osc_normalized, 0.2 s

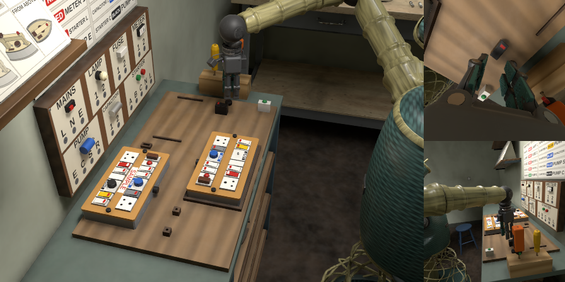R 668 -323 110, 0 1 -100, 39 -92 -1, 37. Camera 329 1011 965, 23 -75 -62, -96 -29 -1

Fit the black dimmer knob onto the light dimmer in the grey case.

[0.071, -0.188, -0.060, -0.001, 0.003, -0.337, 0.35]
